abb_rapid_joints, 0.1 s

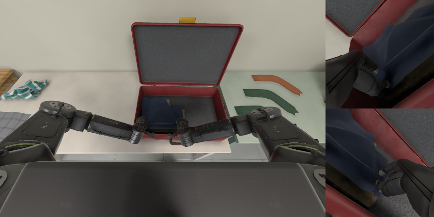R joints 52 34 -116 108 -4 -75 115, 383 -102 829, 8 0 -100, 100 -5 8, 0, tips 16 48 98, 23 56 106, 2 41 103, -11 42 102, -23 44 92. L joints 57 35 -121 107 -5 -68 115, 394 110 829, 9 0 -100, -99 5 -9, 1, tips 16 -25 104, 18 -40 105, 4 -39 106, -11 -39 103, -24 -40 92. Torso joints 869. Base. Head 0 60. Camera 121 0 1522, 50 0 -87, 0 -100 0
T_ROB_R: MoveAbsJ [51.8,33.6,-116.0,107.9,-4.4,-75.1,114.9], vmax, fine, tool0;
T_ROB_R: g_MoveTo 0.0;
T_ROB_R: Set_thumb [15.5,48.1,98.3];
T_ROB_R: Set_index [22.9,55.6,106.4];
T_ROB_R: Set_middle [2.4,41.5,102.9];
T_ROB_R: Set_ring [-10.6,42.4,102.5];
T_ROB_R: Set_little [-23.2,44.0,91.9];
T_ROB_L: MoveAbsJ [56.8,34.6,-121.1,107.1,-5.2,-68.5,114.8], vmax, fine, tool0;
T_ROB_L: g_MoveTo 1.5;
T_ROB_L: Set_thumb [15.8,-25.2,103.6];
T_ROB_L: Set_index [18.0,-39.9,104.8];
T_ROB_L: Set_middle [3.6,-38.7,105.8];
T_ROB_L: Set_ring [-10.6,-38.8,102.7];
T_ROB_L: Set_little [-23.6,-39.6,92.1];
Set_torso [869.4];
Set_base [0.0,0.0,0.0];
Set_head [0.1,60.1];

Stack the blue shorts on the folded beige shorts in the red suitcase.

T_ROB_R: MoveAbsJ [52.2,34.4,-115.7,109.7,-3.2,-76.0,114.5], vmax, fine, tool0;
T_ROB_R: Set_thumb [18.2,68.6,83.0];
T_ROB_R: Set_index [16.3,29.5,95.5];
T_ROB_R: Set_middle [4.0,35.3,99.8];
T_ROB_R: Set_little [-23.1,44.0,91.9];
T_ROB_L: MoveAbsJ [56.7,34.3,-121.1,107.0,-5.2,-68.2,114.6], vmax, fine, tool0;
T_ROB_L: g_MoveTo 0.0;
T_ROB_L: Set_thumb [17.8,-61.5,83.7];
T_ROB_L: Set_index [14.5,-17.1,91.6];
T_ROB_L: Set_middle [4.7,-26.5,97.9];
T_ROB_L: Set_ring [-10.6,-39.1,102.3];
T_ROB_L: Set_little [-23.6,-40.4,92.1];
Set_head [0.0,60.0];
